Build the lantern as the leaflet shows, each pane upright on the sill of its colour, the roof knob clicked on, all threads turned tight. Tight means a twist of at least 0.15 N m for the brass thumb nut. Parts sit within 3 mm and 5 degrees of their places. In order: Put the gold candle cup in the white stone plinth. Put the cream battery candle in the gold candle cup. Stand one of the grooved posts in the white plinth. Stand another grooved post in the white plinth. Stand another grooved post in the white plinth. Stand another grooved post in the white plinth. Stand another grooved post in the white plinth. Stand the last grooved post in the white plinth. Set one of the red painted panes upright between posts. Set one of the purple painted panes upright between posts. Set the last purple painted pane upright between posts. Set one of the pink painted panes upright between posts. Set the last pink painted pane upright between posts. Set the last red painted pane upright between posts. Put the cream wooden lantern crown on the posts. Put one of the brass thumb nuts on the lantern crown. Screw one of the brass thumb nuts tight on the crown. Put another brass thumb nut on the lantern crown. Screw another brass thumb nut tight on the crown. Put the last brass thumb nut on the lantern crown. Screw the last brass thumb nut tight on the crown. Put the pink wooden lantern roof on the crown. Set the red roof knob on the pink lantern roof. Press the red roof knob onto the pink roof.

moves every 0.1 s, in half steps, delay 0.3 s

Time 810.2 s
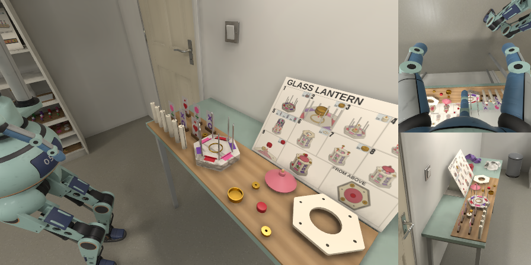C536 R408562310500600500495500600142t500418647i571541647m429541647e359451362

hold
B502499502
B507495508
B515489517
B522484525
B529480532
B535476538
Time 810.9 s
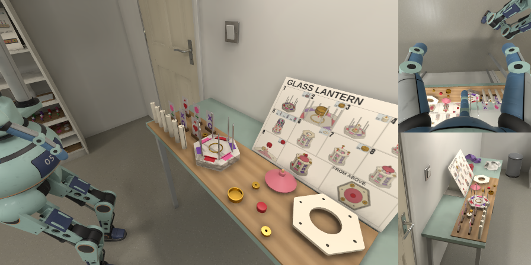C536 R413562310500600500492500600142t500418647i571541647m429541647e363451361

B540473545
B544470549
B548468553
B550467555
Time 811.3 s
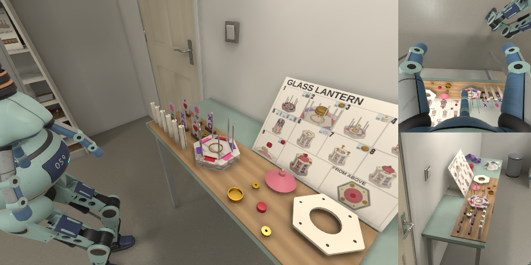C536 R432562310500600500483500598142t500418647i571541647m429541647e375451357

B551467557
B551467556
B550467554
B547469552
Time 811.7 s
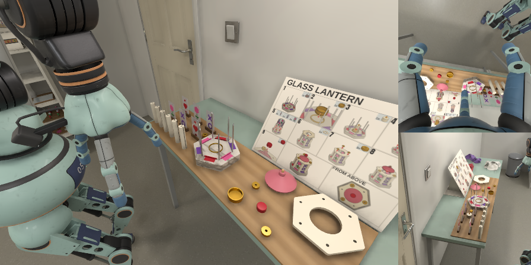C536 R465562314500600500467500594142t500418647i571541647m429541647e400451352

B543471548
B539474543
B533478537
B526482530
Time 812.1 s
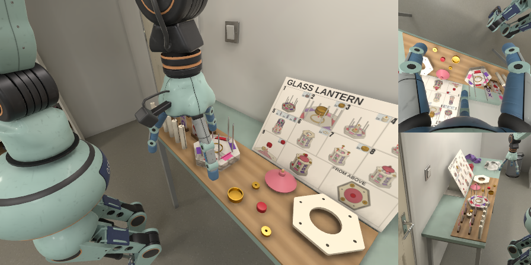C536 R497562324499600500452500588142t500418647i571541647m429541647e427451350

B520486523
B513491515
B506496507
hold
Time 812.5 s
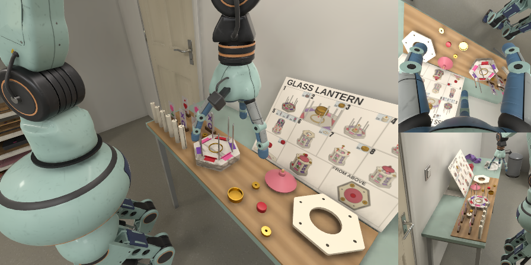C536 R518562334499600500442500582142t500418647i571541647m429541647e448451353

hold
hold
hold
R503508501t500503500i497498500m503498500
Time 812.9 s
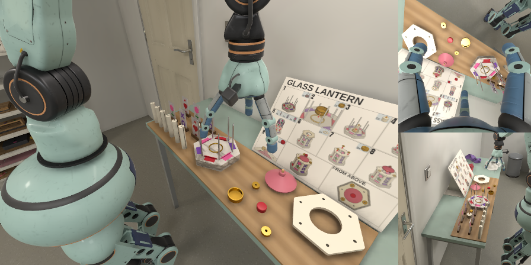C536 R519562336500600500441500581142t500418647i571541647m429541647e450451353

R500518500t500512500i490494500m510494500
R498528501i490494500m510494500
R499536503t500510499i491495499m509495499
R500546504t500507499i491495499m509495499
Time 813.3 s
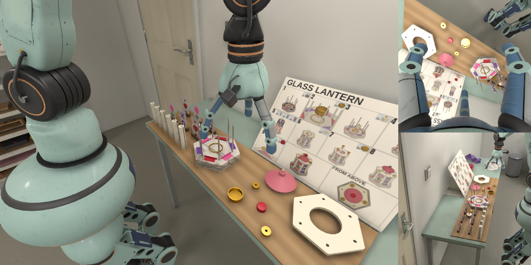C536 R520564336499600500441500581138t500423647i567538647m433538647e451452353

R500556504t500506500i490495500m510495500
R502562504t500505500i489494500m511494500
R502564504t500506500i489494500m511494500
R500566504t500507500i490494500m510494500
